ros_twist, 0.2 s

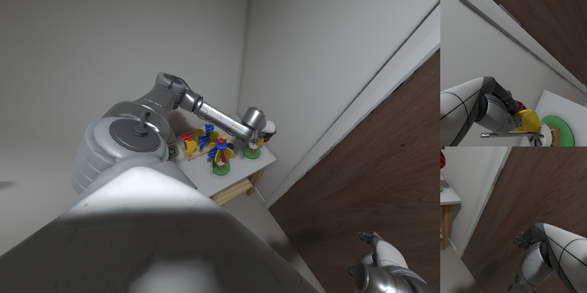R 409 -264 1020, 0 0 -100, 100 0 0, 104, tips 9 -10 133, 25 112 135, 7 113 135, -11 113 131. L 640 240 988, 20 29 -94, -78 62 3, 1, tips 17 -43 134, 25 -61 135, 6 -59 134, -11 -43 71. Base. Head 43 54. Camera 108 51 1604, 43 40 -81, 69 -73 0

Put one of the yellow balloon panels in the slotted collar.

right_twist: {linear: {x: 0.000, y: 0.000, z: 0.000}, angular: {x: 0.00, y: 0.00, z: 0.00}}
right_gripper: {position: 0.104}
right_thumb: {thumb_x: 0.000, thumb_y: 0.000, thumb_z: 0.000}
right_index: {index_x: 0.000, index_y: 0.000, index_z: 0.000}
right_middle: {middle_x: 0.000, middle_y: 0.000, middle_z: 0.000}
right_ring: {ring_x: 0.000, ring_y: 0.000, ring_z: 0.000}
left_twist: {linear: {x: -0.002, y: -0.004, z: 0.019}, angular: {x: 0.00, y: 0.00, z: 0.00}}
left_gripper: {position: 0.001}
left_thumb: {thumb_x: 0.000, thumb_y: 0.012, thumb_z: 0.001}
left_index: {index_x: 0.000, index_y: -0.010, index_z: 0.000}
left_middle: {middle_x: 0.000, middle_y: -0.011, middle_z: 0.000}
left_ring: {ring_x: 0.000, ring_y: 0.000, ring_z: 0.000}
cmd_vel: {linear: {x: 0.000, y: 0.000}, angular: {z: 0.00}}
head: {pan: 0.00, tilt: 0.00}
